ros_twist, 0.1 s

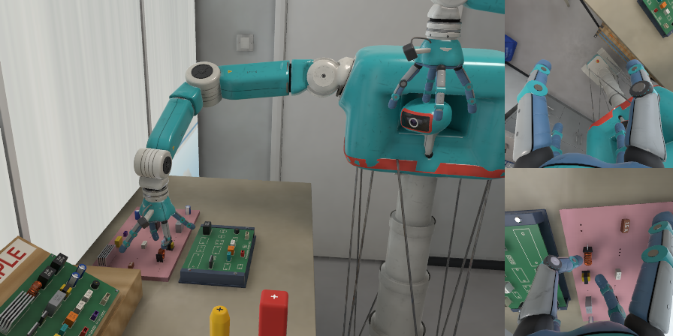R 315 -644 916, -8 -1 -100, -68 -73 7, 30, tips 0 -21 123, 96 0 108, 0 22 123, -92 0 112. L 350 -56 1304, 0 0 -100, 0 -100 0, 126, tips 0 73 123, 73 0 123, 0 -73 123, -73 0 123. Base. Camera 1305 -225 1512, -92 -17 -35, -19 98 2

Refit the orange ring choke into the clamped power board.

right_twist: {linear: {x: -0.006, y: 0.002, z: -0.006}, angular: {x: 0.14, y: -0.13, z: 1.89}}
right_gripper: {position: 0.024}
right_thumb: {thumb_x: 0.000, thumb_y: -0.004, thumb_z: -0.011}
right_index: {index_x: -0.011, index_y: 0.000, index_z: 0.011}
right_middle: {middle_x: 0.000, middle_y: -0.011, middle_z: -0.010}
right_ring: {ring_x: 0.000, ring_y: 0.000, ring_z: 0.000}
left_twist: {linear: {x: 0.000, y: 0.000, z: 0.000}, angular: {x: 0.00, y: 0.00, z: 0.00}}
left_gripper: {position: 0.126}
left_thumb: {thumb_x: 0.000, thumb_y: 0.000, thumb_z: 0.000}
left_index: {index_x: 0.000, index_y: 0.000, index_z: 0.000}
left_middle: {middle_x: 0.000, middle_y: 0.000, middle_z: 0.000}
left_ring: {ring_x: 0.000, ring_y: 0.000, ring_z: 0.000}
cmd_vel: {linear: {x: 0.000, y: 0.000}, angular: {z: 0.00}}
